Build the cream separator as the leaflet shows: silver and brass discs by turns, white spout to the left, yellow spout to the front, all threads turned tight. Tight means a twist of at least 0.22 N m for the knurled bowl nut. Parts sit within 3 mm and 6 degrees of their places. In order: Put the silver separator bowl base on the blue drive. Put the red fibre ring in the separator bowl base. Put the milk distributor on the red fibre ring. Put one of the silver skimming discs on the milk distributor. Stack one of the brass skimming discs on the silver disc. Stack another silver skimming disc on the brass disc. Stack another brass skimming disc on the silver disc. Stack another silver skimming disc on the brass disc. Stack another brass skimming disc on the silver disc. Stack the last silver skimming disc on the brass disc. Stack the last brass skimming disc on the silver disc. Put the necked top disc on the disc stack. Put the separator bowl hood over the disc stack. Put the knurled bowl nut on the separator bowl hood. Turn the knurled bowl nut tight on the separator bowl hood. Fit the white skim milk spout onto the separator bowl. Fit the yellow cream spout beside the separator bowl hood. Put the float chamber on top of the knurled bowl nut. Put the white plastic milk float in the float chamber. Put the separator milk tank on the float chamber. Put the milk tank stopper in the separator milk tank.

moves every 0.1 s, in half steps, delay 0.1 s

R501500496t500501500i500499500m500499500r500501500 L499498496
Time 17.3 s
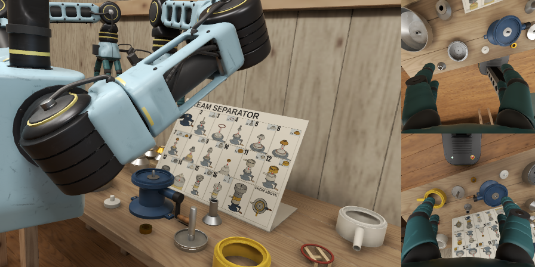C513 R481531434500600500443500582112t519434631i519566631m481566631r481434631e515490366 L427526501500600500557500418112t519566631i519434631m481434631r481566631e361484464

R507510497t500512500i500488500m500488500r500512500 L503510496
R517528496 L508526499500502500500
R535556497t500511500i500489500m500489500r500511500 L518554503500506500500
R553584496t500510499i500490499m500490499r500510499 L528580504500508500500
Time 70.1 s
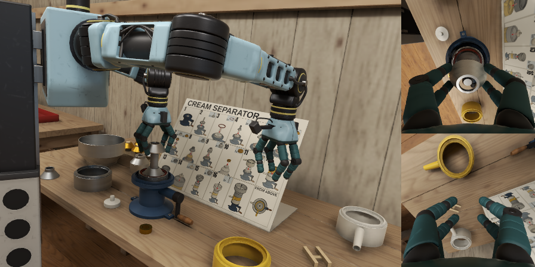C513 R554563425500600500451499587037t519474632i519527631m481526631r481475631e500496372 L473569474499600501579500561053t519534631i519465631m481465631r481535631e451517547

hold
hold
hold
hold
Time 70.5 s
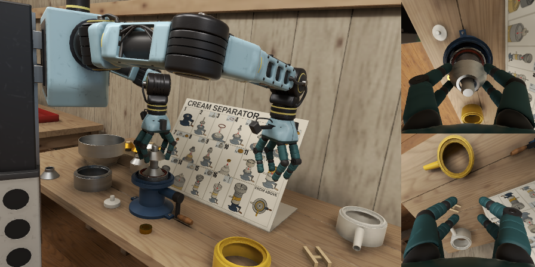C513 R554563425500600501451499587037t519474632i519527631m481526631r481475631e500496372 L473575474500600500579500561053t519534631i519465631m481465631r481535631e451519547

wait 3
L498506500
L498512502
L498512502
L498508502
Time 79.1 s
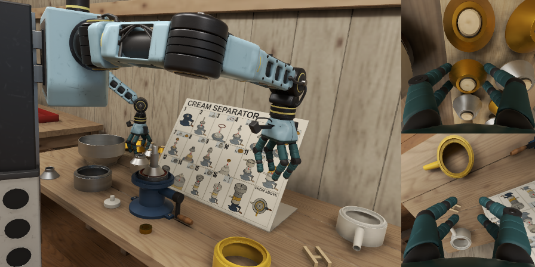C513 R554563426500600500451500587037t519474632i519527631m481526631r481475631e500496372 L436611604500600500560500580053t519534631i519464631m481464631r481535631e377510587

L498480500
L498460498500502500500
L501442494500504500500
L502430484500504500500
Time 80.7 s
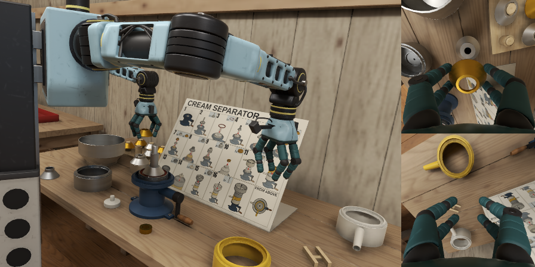C513 R554563426500600500451500587037t519474632i519527631m481526631r481475631e500496372 L453576546500600500578500563053t519534631i519465631m481464631r481534631e388508589

L542452334498518500500
L542452334498518500500
L542454334498518500500e669510420
L542456334498518500500
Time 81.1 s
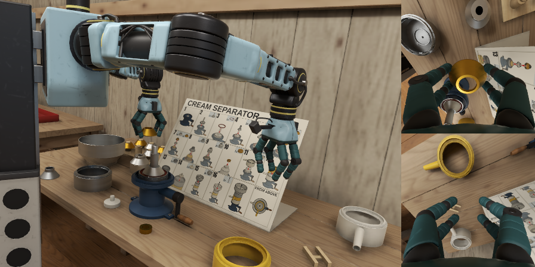C513 R554563426500600500451500587037t519474632i519527631m481526631r481475631e500496372 L460569522500600501583500556053t519534631i519465631m481464631r481534631e414514584

L542460334498518500500
L542464334498518500500
L542474338498518498500
L536490350498518498500
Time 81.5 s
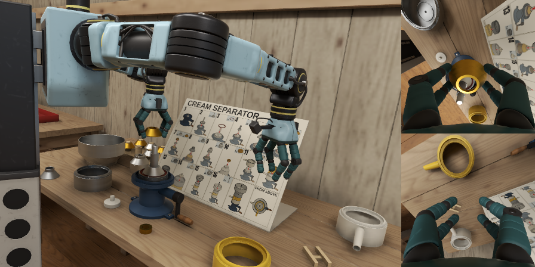C513 R554563425500600500451500587037t519474632i519527631m481526631r481475631e500496372 L468562492499600501589500546053t519534631i519465631m481464631r481534631e440514566

L526524389498514498500
L514556431
L506574471496504497500
L501576492
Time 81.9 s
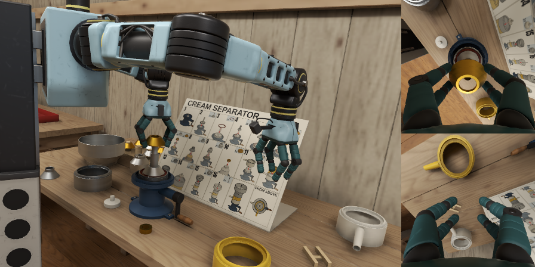C513 R554563425500600501451499587037t519474632i519527631m481526631r481475631e500496372 L473566474499600501592500539053t519534631i519465631m481464631r481534631e452515548

L500558500
L498536502
L498518500
hold
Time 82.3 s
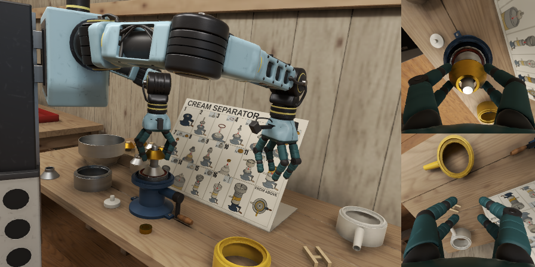C513 R554563426500600500451499587037t519474632i519527631m481526631r481475631e500496372 L473575474500600500592500539053t519534631i519465631m481464631r481534631e451519547

L498502502
hold
hold
hold
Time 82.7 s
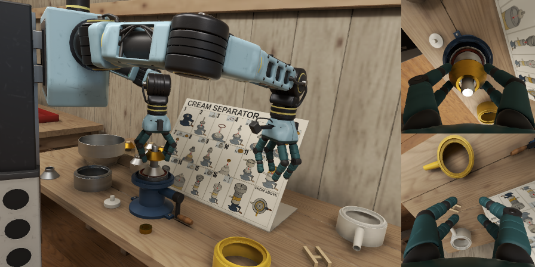C513 R554563426500600500451499587037t519474632i519527631m481526631r481475631e500496372 L473575474500600500592500539053t519534631i519465631m481464631r481534631e451519547

hold
hold
hold
L495498503
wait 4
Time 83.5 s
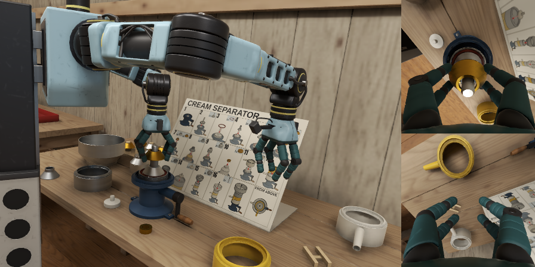C513 R554563426500600500451499587037t519474632i519527631m481526631r481475631e500496372 L473575474500600500592500539053t519534631i519465631m481464631r481534631e451519547

L498500502
L498502502
L498508502
L498512502
L496512501
hold
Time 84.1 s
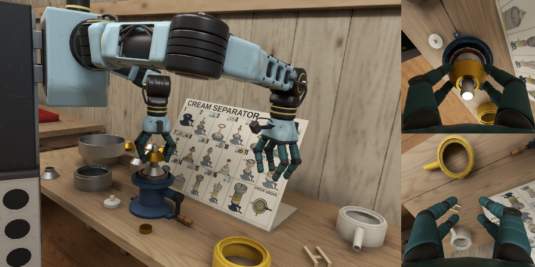C513 R554563426500600500451499587037t519474632i519527631m481526631r481475631e500496372 L473577474500600500592500539053t519534631i519465631m481464631r481534631e450519548

hold
L498500502
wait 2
L498510502
L498524502
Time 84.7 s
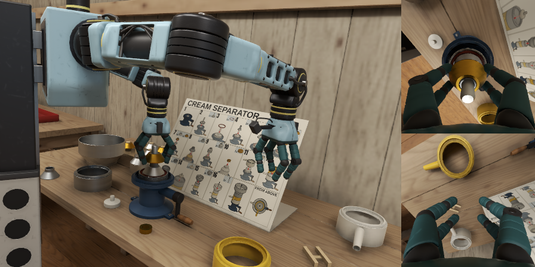C513 R554563426500600500451499587037t519474632i519527631m481526631r481475631e500496372 L473577474500600500592500539053t519534631i519465631m481464631r481534631e450520548

L498534500
L496538499
L496530499t500490498i499517497m499518497r499484497
L496520501i499517497m499518497r499484497
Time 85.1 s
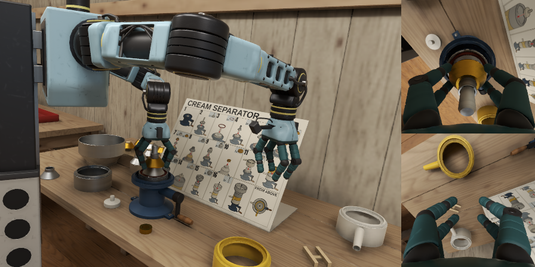C513 R554563426500600500451499587037t519474632i519527631m481526631r481475631e500496372 L473582474500600500592500539053t519534631i519465631m481464631r481534631e450522547

L498510502i499517497m499518497r499484497
Li499517497m499518497r499484497
Li499517497m499517497r499484497
Li499517497m499517497r499484497
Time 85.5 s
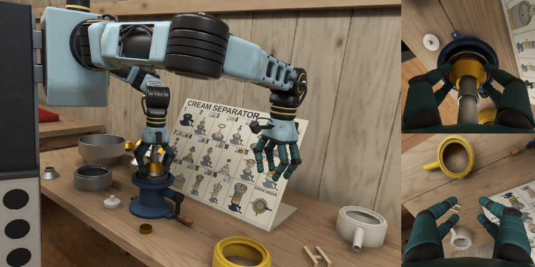C513 R554563426500600500451499587037t519474632i519527631m481526631r481475631e500496372 L473585474500600500592500539053t519534630i519465631m481465631r481534631e449523547

Li499517497m499517497r499484497
Li499517497m499518497r499484497
Lt500495499i499509499m499509499r499492499
L498498500t500499500i500499500m500499500r500499500
L498496500t500502500i500498500m500498500r500502500
Lt500504500i500496500m500496500r500504500
L496486501t500507500i500495500m500495500r500506500
L496468501t499507500i500495500m500495500r500506500
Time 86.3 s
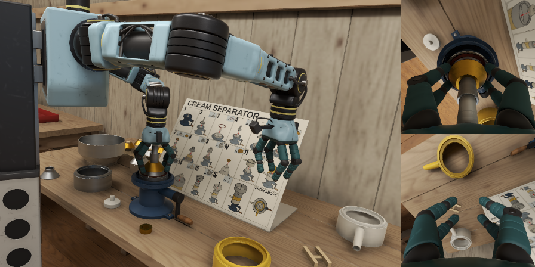C513 R554563426500600500451499587037t519474632i519527631m481526631r481475631e500496372 L473585474500600500592500539058t519536630i519462631m481462631r481537631e449523547

L498442502t499503500i500498500m500498500r500503500
L498414500
L498396502t500499501
L497388506
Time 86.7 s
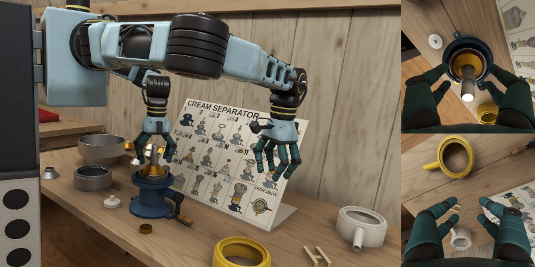C513 R554563426500600500451499587037t519474632i519527631m481526631r481475631e500496372 L473575474501600500592500539067t518541630i519458631m481458631r481541631e450520548

L491402533500496500500
L483432578500490502500
L476466622502486502500
L472496652502482502500
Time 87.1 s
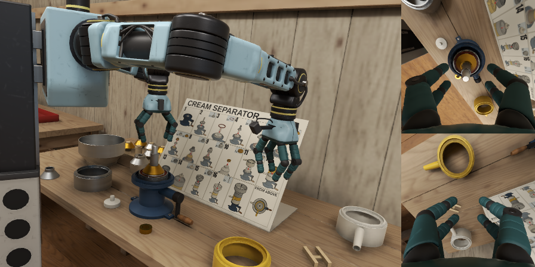C513 R554563425500600501451499587037t519474632i519527631m481526631r481475631e500496372 L472560481501600499591500542066t519541631i519458631m481458631r481541631e450513552

L468514663502482500500
L468526667502480500500
L466532665502480502500
L466536665502480502500
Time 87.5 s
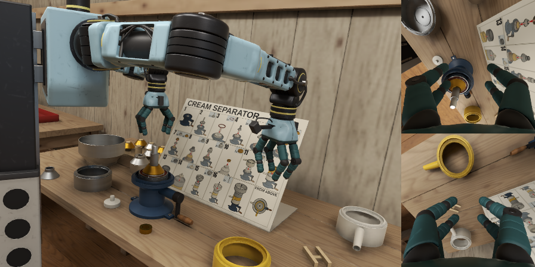C513 R554563426500600501451499587037t519474632i519527631m481526631r481475631e500496372 L468562504501600499587500550066t519541631i519458631m481458631r481541631e434513572

L466540665502480502500
L468542667502480500500
L468544667502480500500
L468544665502480500500
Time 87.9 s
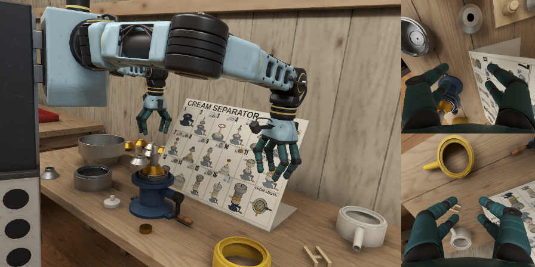C513 R554563426500600501451499587037t519474632i519527631m481526631r481475631e500496372 L463569533500600499580500560066t519541631i519458631m481458631r481541631e410512586

L468548663502480500500
L468552663502480500500
L468556661502480500500
L467562659502480500500
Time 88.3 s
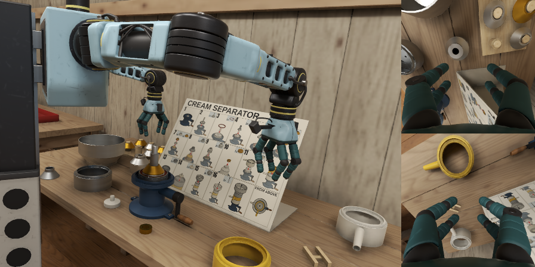C513 R554563426500600501451499587037t519474632i519527631m481526631r481475631e500496372 L458577560500600499573501569066t519541631i519458631m481458631r481541631e390509589

L468570651502482500500
L472578639504482499500
L477582616504484499500
L482580584504486499500
